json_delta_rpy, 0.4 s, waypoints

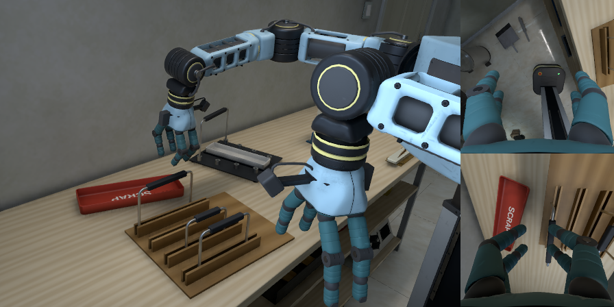R 560 -353 181, 7 -14 -99, -50 85 -16, 32, tips 19 -24 131, 19 24 131, -19 24 131, -19 -24 131. L 472 159 274, 0 0 -100, 0 -100 0, 112, tips 19 66 131, 19 -66 131, -19 -66 131, -19 66 131. Base. Camera 716 485 585, -31 -85 -42, -95 30 8

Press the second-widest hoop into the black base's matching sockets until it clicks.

{"right": {"position": {"x": 21.7, "y": 39.4, "z": -11.6}, "rotation": {"roll": -0.5, "pitch": -0.7, "yaw": -1.2}, "thumb": {"thumb_x": 0.0, "thumb_y": -0.9, "thumb_z": 0.8}, "index": {"index_x": 0.0, "index_y": -0.1, "index_z": 0.1}, "middle": {"middle_x": 0.0, "middle_y": -0.1, "middle_z": 0.1}, "ring": {"ring_x": 0.0, "ring_y": 0.0, "ring_z": 0.1}}, "left": {"position": {"x": -0.1, "y": 0.3, "z": 0.0}, "rotation": {"roll": -0.1, "pitch": 0.0, "yaw": 0.0}}, "base": {"forward": 0.0, "left": 0.1, "turn_left": 0.0}}
